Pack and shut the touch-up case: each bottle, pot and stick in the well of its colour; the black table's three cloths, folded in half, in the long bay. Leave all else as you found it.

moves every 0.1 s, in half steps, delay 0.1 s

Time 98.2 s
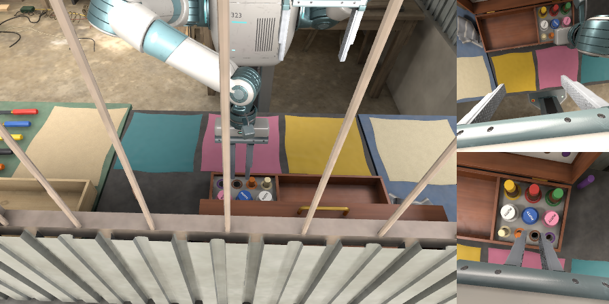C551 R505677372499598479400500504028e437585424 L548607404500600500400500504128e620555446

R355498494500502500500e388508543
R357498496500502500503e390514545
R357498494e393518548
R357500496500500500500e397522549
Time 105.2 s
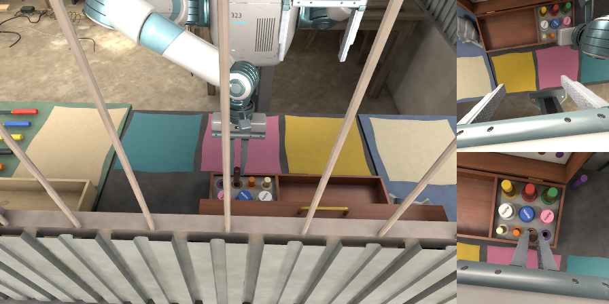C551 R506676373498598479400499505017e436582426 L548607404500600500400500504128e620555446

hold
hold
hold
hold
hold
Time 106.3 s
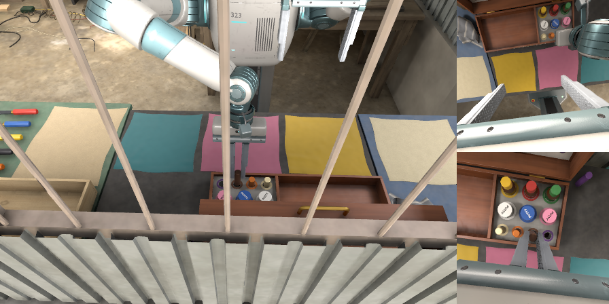C551 R506678373498598479400499505017e436584425 L548607404500600500400500504128e620554446

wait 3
R498500502
R496504503
R496508503
R498512502
R498512502
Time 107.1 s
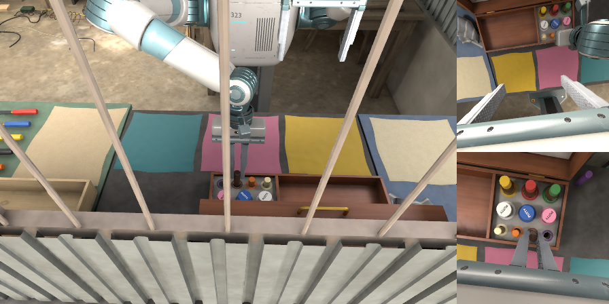C551 R506679373498598479400499505017e436584425 L548607404500600500400500504128e620554446

R500512502
R498512502
R498514502
R498514502
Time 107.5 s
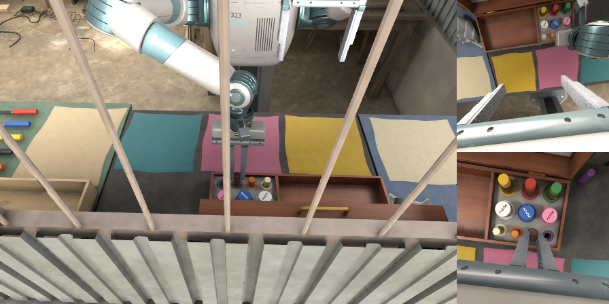C551 R506681373498598479400499505017e436585424 L548607404500600500400500504128e620554446

R500514502
R500514502
R500514502
R500512502
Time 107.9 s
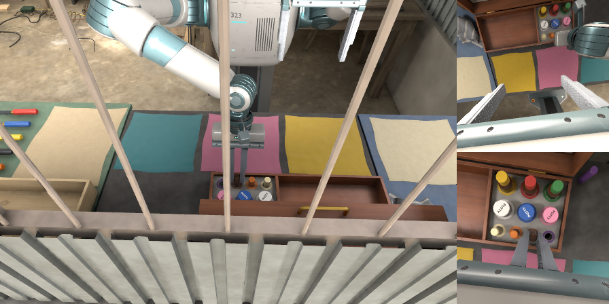C551 R506684373498598479400499505017e436586423 L548607404500600500400500504128e620554446

R500512502
R500512502
R498510502
hold
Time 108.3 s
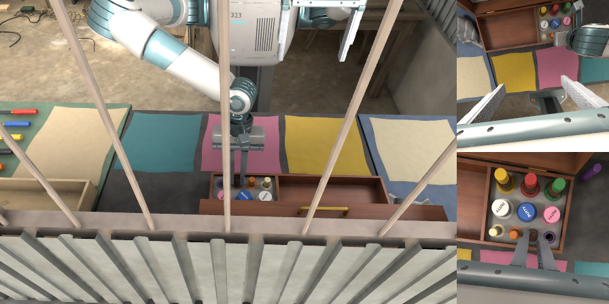C551 R506686373498598479400499505017e436588423 L548607404500600500400500504128e620554446

R498502502
hold
hold
R498502502500500500508
hold
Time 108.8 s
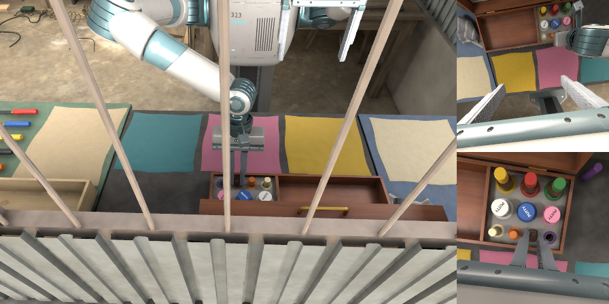C551 R506686373498598479400499505018e436588423 L548607404500600500400500504128e620554446

hold
hold
R500496502
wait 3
R500488502
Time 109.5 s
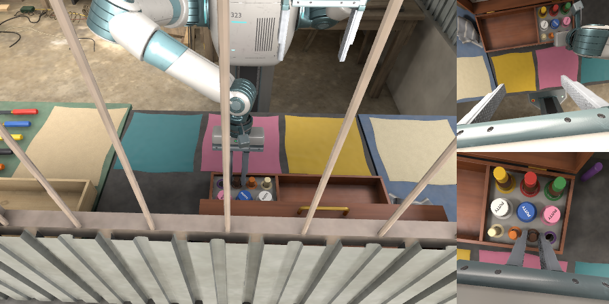C551 R506687373498598479400499505025e436588423 L548607404500600500400500504128e620554446

R498476502
R498450500
R491432498498498500500e491470518
R466430482494488499500e464472525
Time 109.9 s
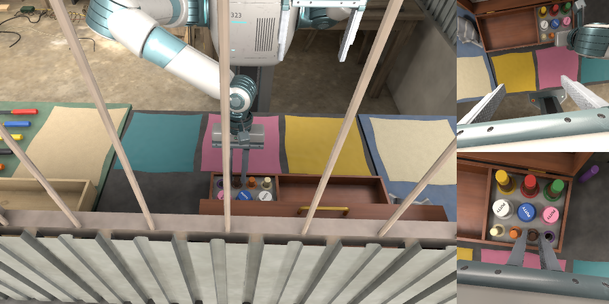C551 R506683373498598479400499505025e436587423 L548607404500600500400500504128e620554446

R437442467487478498503
R408462452483468497500
R392478443479462496500
R386488433477460496500
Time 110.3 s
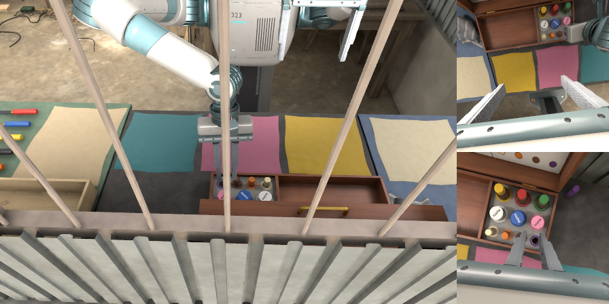C551 R497674368502596473400500494028e428583428 L548606404500600500400500504128e620554446

R389494427477460496500e395542536
R403496414479466498500
R421500401483472497503
R447504386487480498500
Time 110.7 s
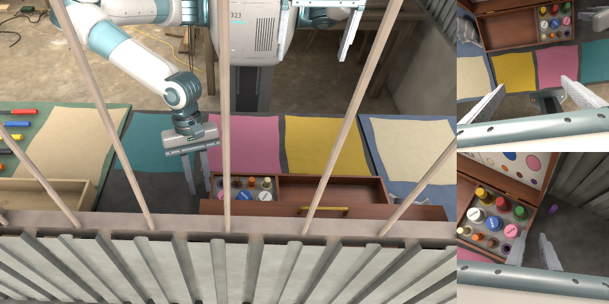C551 R480674356511592463404501473028e411589433 L548606404500600500400500504128e620554446

R467510378
R487520386
R497530405
R501538439
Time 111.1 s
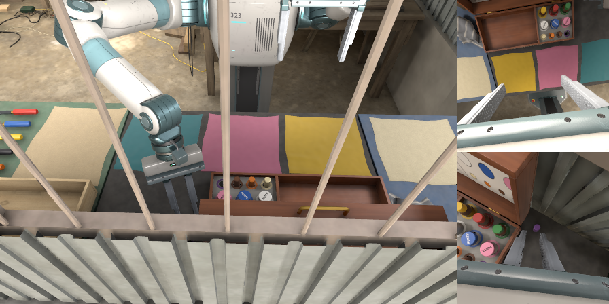C551 R475676338514591461406501467031e411597430 L548607404500600500400500504128e620554446

R502540467e528528477
R502538487e514522487
R502536498
R502532502
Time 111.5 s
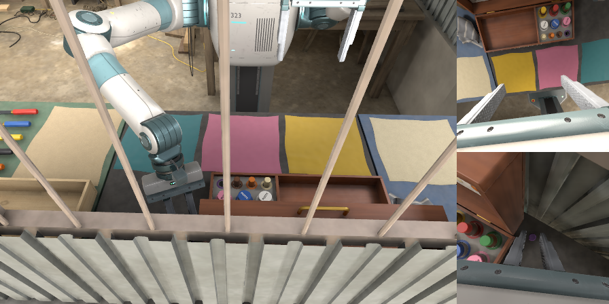C551 R475682332514591461406500467031e415602426 L548607404500600500400500504128e620554446

R500528502
R500518502
hold
R500502502
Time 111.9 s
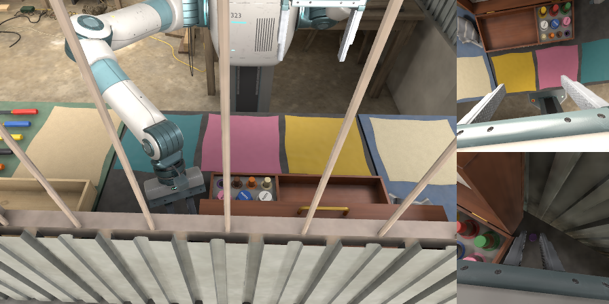C551 R475686332514591461406500467031e415605425 L548607404500600500400500504128e620554446

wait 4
R503498504
hold
hold
hold
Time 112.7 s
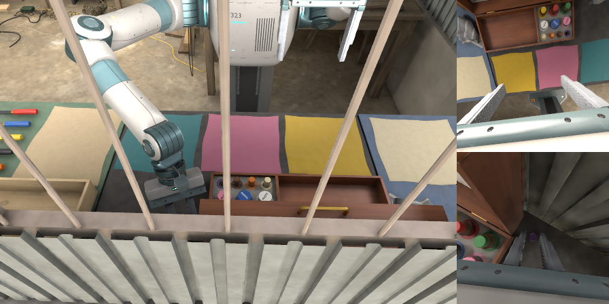C551 R475687332514591461406500467031e416605425 L548607404500600500400500504128e620555446

hold
R500498502500500500497
hold
R500498502500500500497
hold
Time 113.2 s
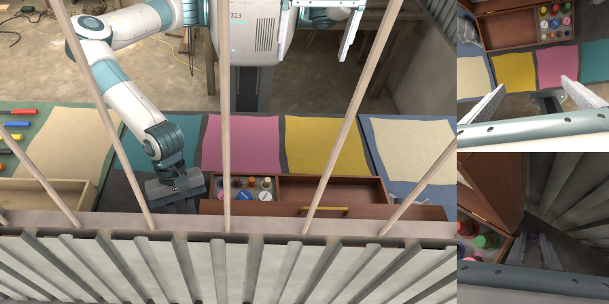C551 R475687332514591461406500467028e416605425 L548607404500600500400500504128e620555446

R500498502500500500497
hold
R500498502500500500497
hold
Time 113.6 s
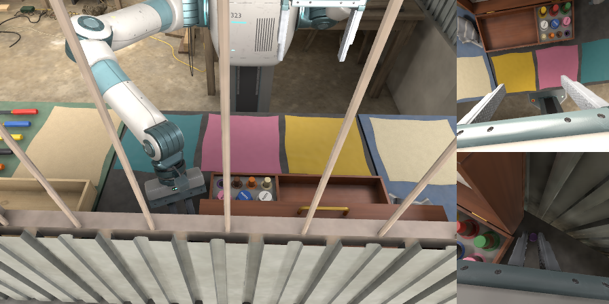C551 R475687332514591461406500467022e416605425 L548607404500600500400500504128e620555446

R500496502498500500497
hold
R500496502498500500497
hold
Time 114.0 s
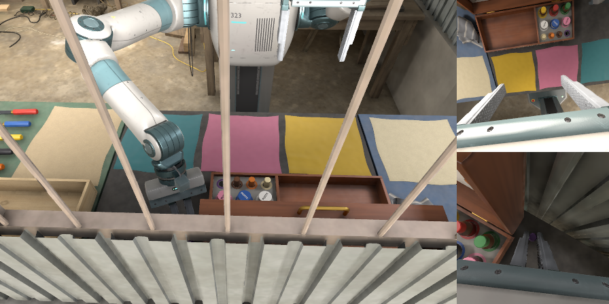C551 R475687332514591460406500467018e416605425 L548607404500600500400500504128e620555446

R500498502500500500497
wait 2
R499486504
R499472506
R499446516500500500497
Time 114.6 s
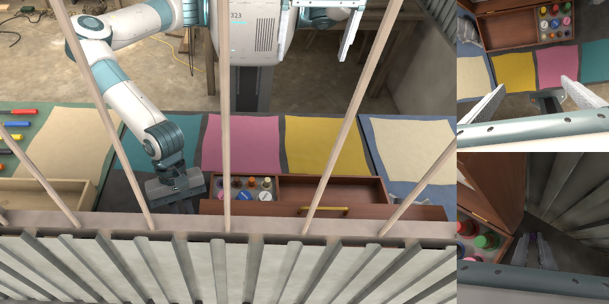C551 R475686332514591460406500467017e415605425 L548607404500600500400500504128e620555446

R502426532
R506418564e476442533
R513420595500502500500
R526434617500508500500
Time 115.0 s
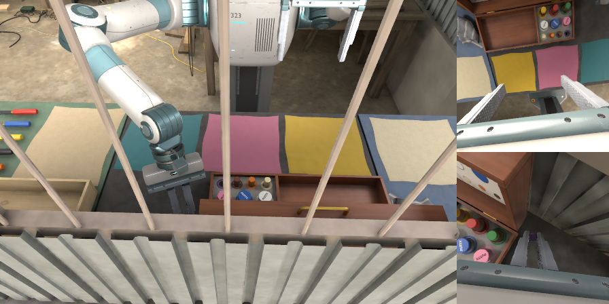C551 R475676337514591460406500467017e413599428 L548607404500600500400500504128e620554446

R537448625500516502500
R555466622502528502500
R570480615502538502500
R581494609502546500500e568436494
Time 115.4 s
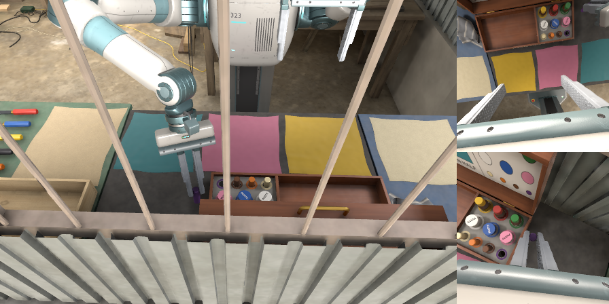C551 R481668355510591459403500476017e409588435 L548606404500600500400500504128e620555446

R580504601502548500500e583442487
R566524583500540500500
R548542562500530500500
R527550538500518500500
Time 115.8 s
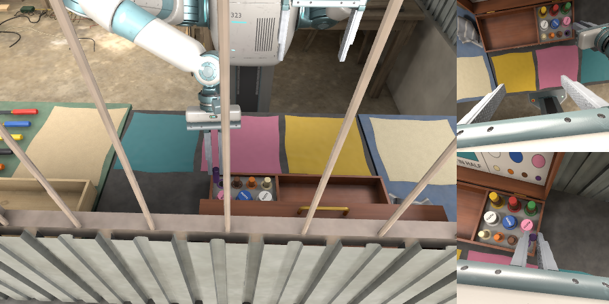C551 R493669370500591458400499499017e420579434 L548607404500600500400500504128e620555446

R513546518
R506530509
hold
hold
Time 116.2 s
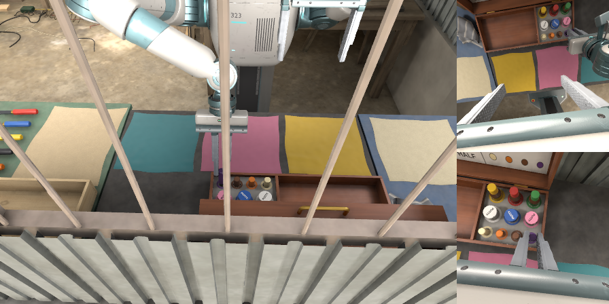C551 R495676373497591458400499505017e425580431 L548607404500600500400500504128e620555446

hold
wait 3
R500500502
R500504502
R500508502
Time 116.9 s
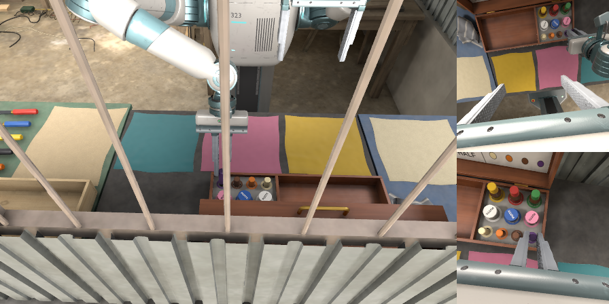C551 R495677373498591458400500505017e425581431 L548607404500600500400500504128e620555446

R500510502
R500512502
R500512502
R500512502
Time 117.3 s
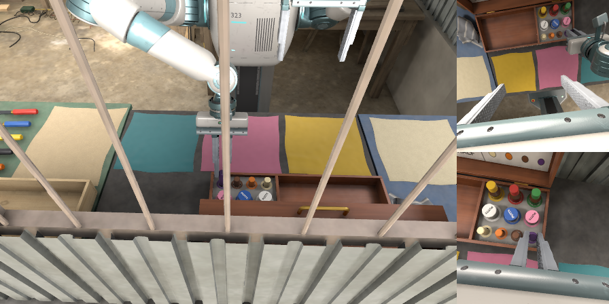C551 R496679373498591458400499504017e425581430 L548607404500600500400500504128e620555446

R500512502
R500512502
R500512502
R500512502
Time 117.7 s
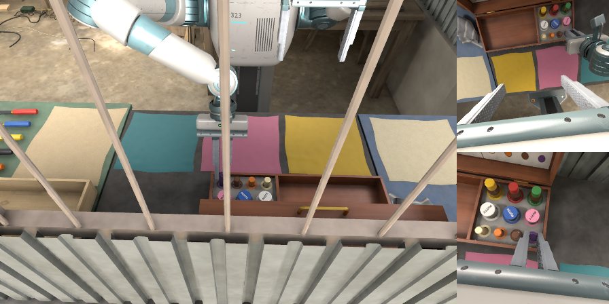C551 R496681373498591458400500505017e425583429 L548607404500600500400500504128e620555446

R498512502
R498512502
R498512502
R500512502
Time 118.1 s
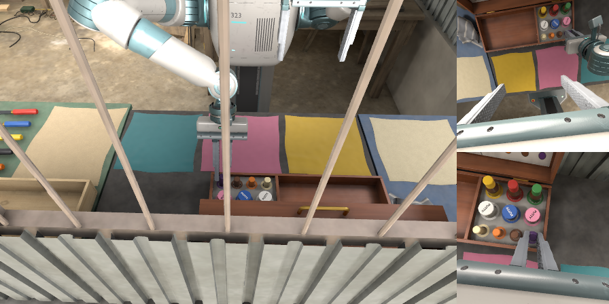C551 R496683373498591458400499504017e426584429 L548607404500600500400500504128e620555446

R500512502
R500512502
R500510502
hold
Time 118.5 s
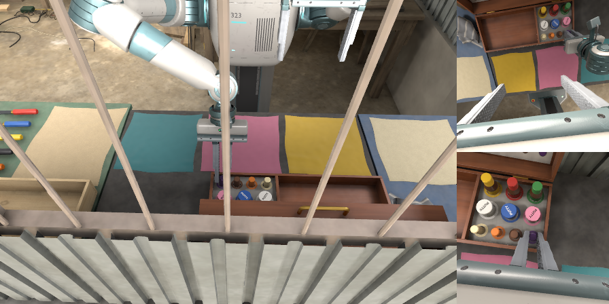C551 R496685373498591458400499505017e426585428 L548607404500600500400500504128e620555446

hold
hold
R500500502500500500507
hold
hold
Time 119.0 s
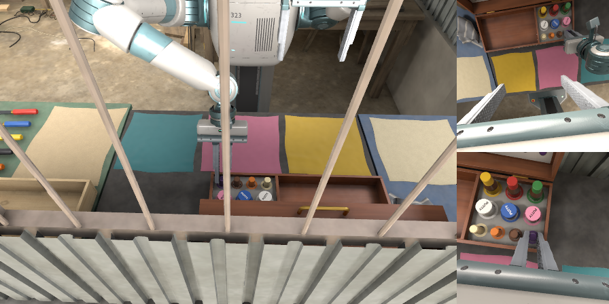C551 R496685373498591458400499505017e426586427 L548606404500600500400500504128e620555446

hold
hold
hold
hold
